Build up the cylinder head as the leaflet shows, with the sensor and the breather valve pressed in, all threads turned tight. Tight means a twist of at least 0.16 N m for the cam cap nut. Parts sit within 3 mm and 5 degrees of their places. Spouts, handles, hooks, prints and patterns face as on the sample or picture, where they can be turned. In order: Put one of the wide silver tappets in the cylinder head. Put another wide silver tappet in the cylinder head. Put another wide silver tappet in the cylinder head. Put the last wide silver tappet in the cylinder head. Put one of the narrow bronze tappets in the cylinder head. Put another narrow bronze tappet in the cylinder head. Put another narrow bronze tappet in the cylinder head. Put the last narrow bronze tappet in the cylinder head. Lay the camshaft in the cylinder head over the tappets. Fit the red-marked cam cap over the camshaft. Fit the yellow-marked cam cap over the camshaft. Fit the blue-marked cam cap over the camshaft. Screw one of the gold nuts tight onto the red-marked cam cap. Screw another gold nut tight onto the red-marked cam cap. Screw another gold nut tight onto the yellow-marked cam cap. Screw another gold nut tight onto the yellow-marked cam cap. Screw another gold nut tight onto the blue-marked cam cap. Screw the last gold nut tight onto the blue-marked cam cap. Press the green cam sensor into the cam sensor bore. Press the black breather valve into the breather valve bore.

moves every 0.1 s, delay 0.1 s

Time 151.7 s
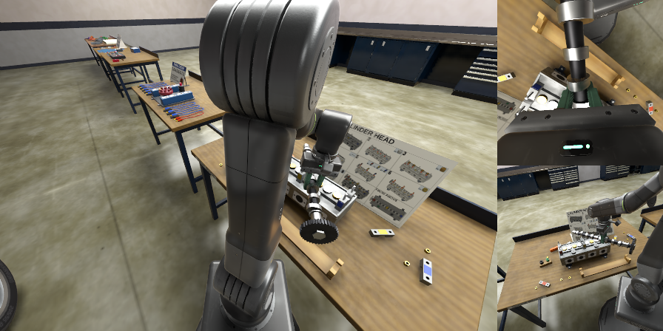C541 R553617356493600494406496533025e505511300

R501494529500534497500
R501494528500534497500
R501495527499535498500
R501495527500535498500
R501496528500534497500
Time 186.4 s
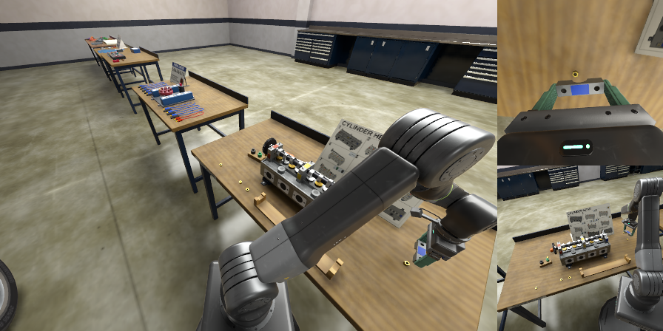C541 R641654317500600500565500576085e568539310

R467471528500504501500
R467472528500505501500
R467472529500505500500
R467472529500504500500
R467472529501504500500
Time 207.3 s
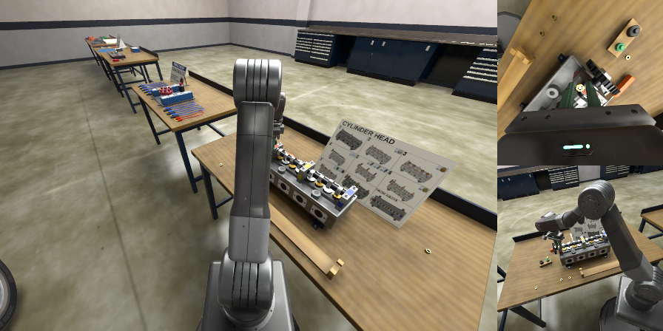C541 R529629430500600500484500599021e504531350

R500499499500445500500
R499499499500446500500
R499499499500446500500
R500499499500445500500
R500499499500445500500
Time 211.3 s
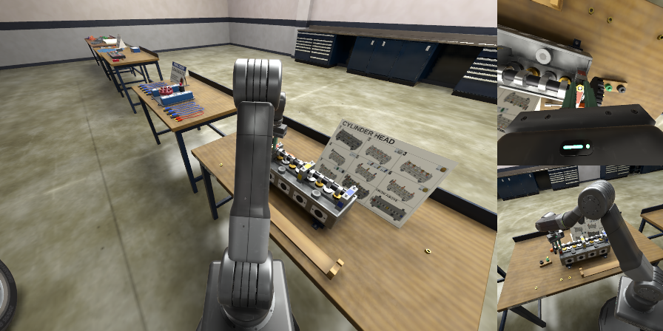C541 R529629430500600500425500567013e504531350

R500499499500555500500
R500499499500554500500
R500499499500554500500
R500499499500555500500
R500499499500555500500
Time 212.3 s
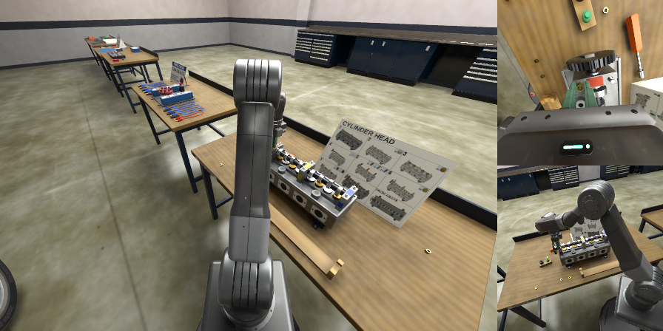C541 R529630431500600500594500534013e504531350

R500499498500527500500
R500499498500510500500
hold
hold
R500499498500500500510
R500499498500500500508
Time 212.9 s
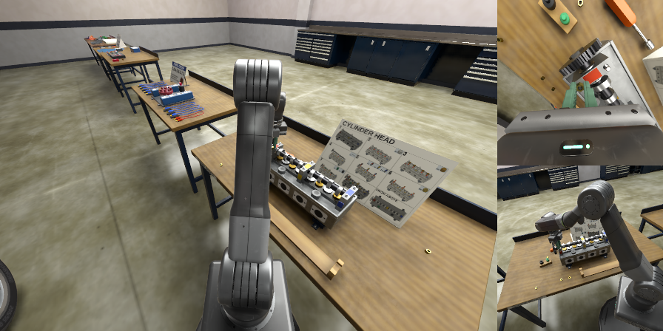C541 R529630430500600500600500509013e504531350

hold
hold
hold
hold
R499500500500497500500
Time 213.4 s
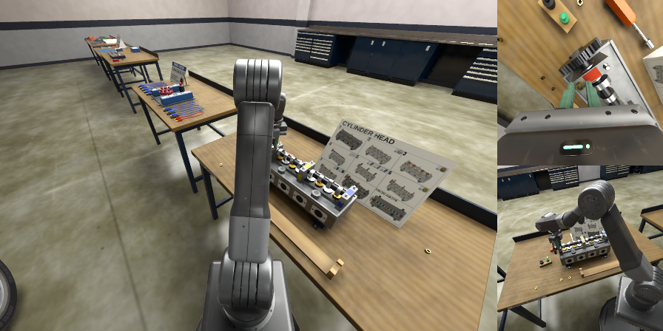C541 R529629430500600500600500509021e504531350

R499500500500489500500
R500499499500481500500
R500499499501474500500
R500499499501466500500
R500499499500456500500
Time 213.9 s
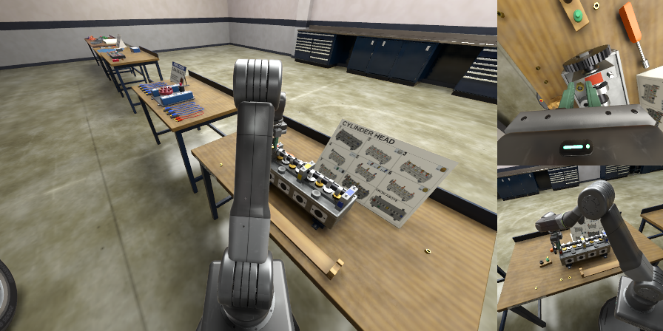C541 R529630431500600500587500549021e504531350

R500499499500449500500
R500499499500446500500
R499499498500445500500
R499499499500445500500
R500499499500446500500
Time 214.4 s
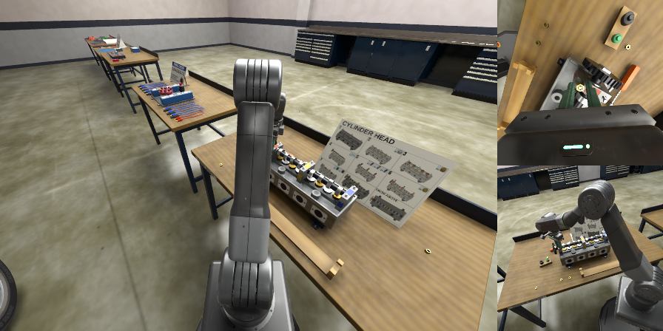C541 R529629430500600500505500600021e504531350

R500500499500446500500
R500500499500445500500
R499499499500445500500
R500499499500446500500
R500499499500446500500
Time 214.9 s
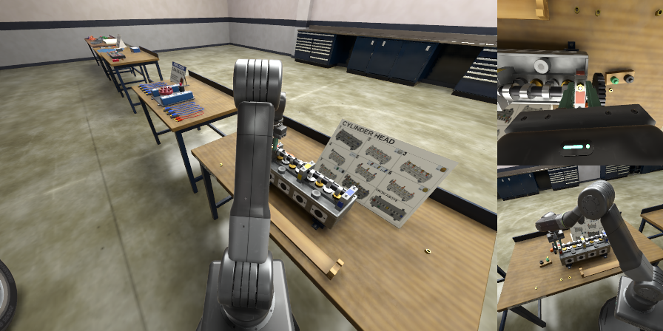C541 R529630430500600500416500554021e504531350

R500499499500445500500
R499499499500445500500
R499499499501445500500
R500499499501445500500
R500499499500446500500
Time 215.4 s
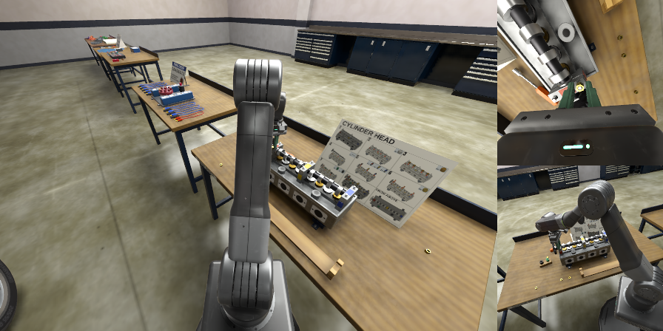C541 R529629430500600500411500454021e504531350

R500500499500446500500
R500500499500445500500
R500499499500445499500
R499499499501446500500
R499499499501446500500
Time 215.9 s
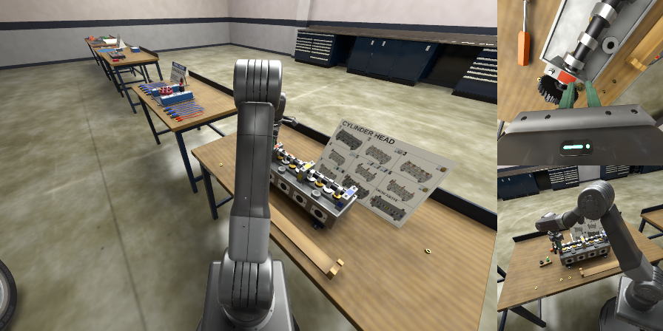C541 R529630430500600500495500400021e504531350

R500499499500449500500
R500499499500457500500
R500499499500470500500
R500499499500485500500
hold
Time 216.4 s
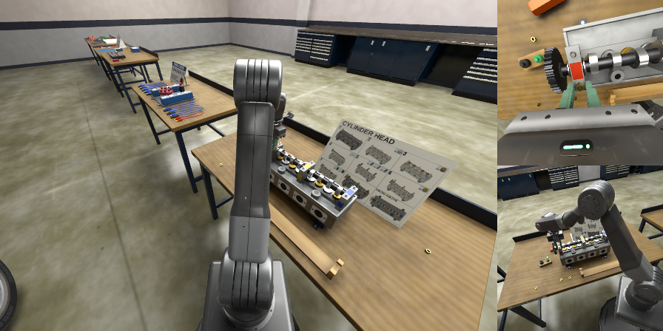C541 R529629430500600499558500419021e504531350

hold
R500499499501501500479
hold
R499499499500500500500
hold
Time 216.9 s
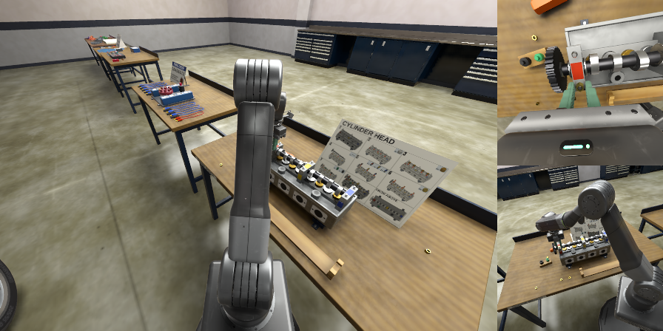C541 R529629431500600500558500419013e504531350

hold
hold
R500500498500504500500
R500500498500514500500
R500500498500523500500
R499500499500526500500
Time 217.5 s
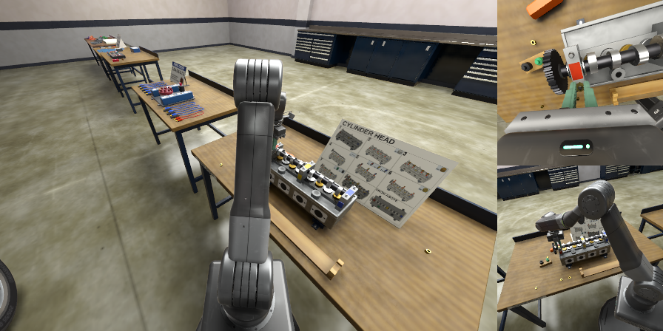C541 R529629430500600500542500409013e504531350

R499499499500522500500
R499499499500512500500
hold
hold
R500499499500509500500
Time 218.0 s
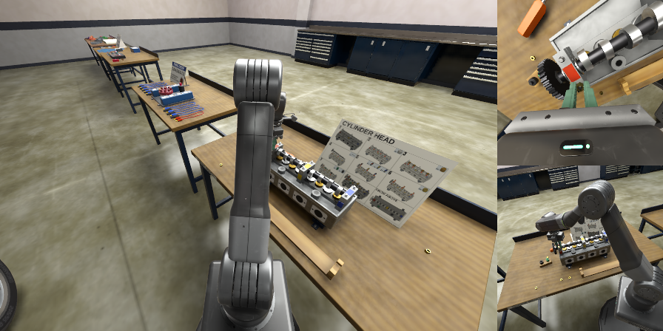C541 R529629431500600500522500402013e504531350

R500499499500520500500
R500499499500529500500
R499500499500535500500
R499500499500538500500
R499500499500539500500
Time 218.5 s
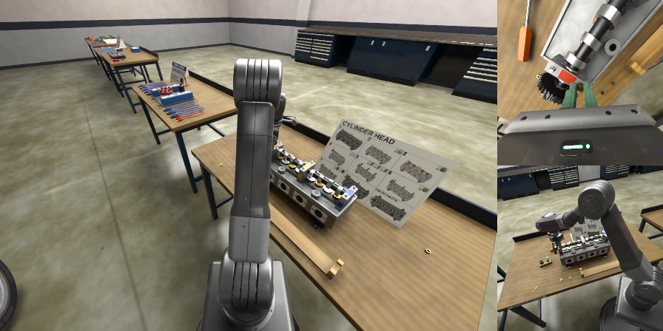C541 R529630431500600500466500406013e504531350

R499500499500539500500
R500500499500539500500
R500500499500539500500
R500500499500539501500
R500500499500539501500
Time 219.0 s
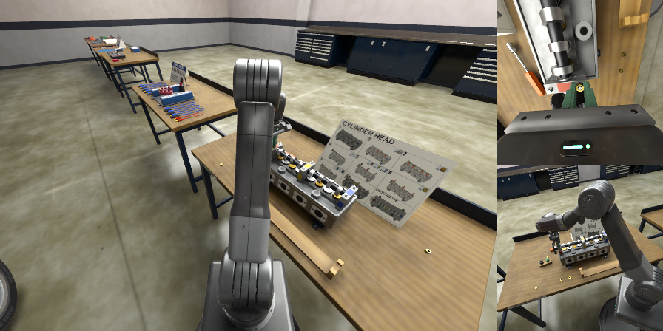C541 R529630430500600500411500454013e504531350

R500500499500539500500
R500500499500539500500
R500500499500539500500
R500500499500539500500
R500500499500539500500
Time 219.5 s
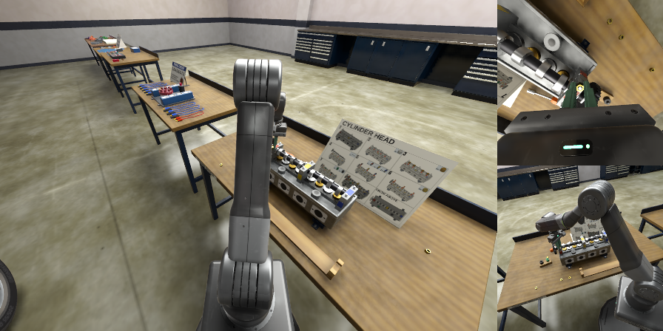C541 R529630430500600500404500527013e504531350

R500500499500539500500
R500500499500539500500
R500500499500539501500
R500500499500539501500
R500500499500539500500
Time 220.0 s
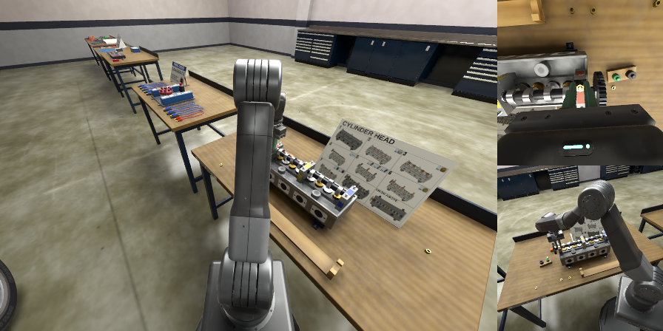C541 R529630430500600500448500585013e504531350

R500500499500539500500
R500500499500539500500
R500500499500539500500
R500500499500539500500
R500500499500539500500
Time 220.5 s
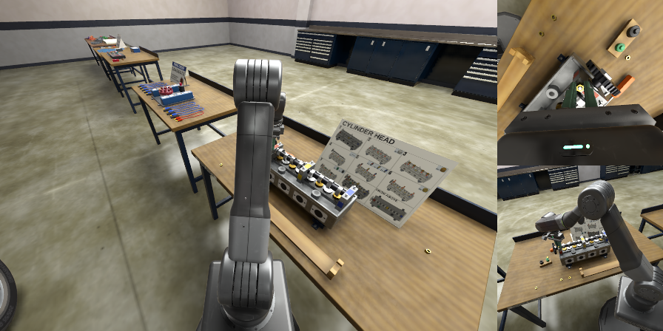C541 R529630431500600500520500598013e504531350

R500500499500539500500
R500500499500539500500
R500500499500539500500
R500500498500539500500
R500500498500539500500
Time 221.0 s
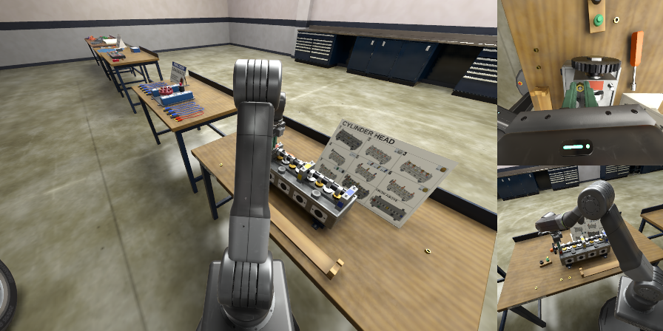C541 R529630431500600500581500558013e504531350

R500500498500538500500
R500500498500532500500
R500500498500524500500
R500500498500513500500
hold
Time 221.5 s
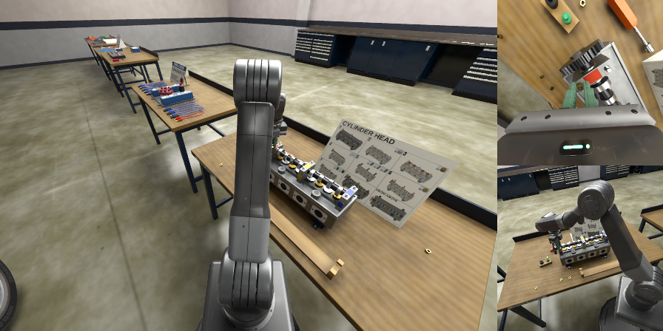C541 R529630430500600500599500510013e504531350

hold
R500499499500500500500
hold
hold
hold
R500499499500500500510
R500499499500500500508
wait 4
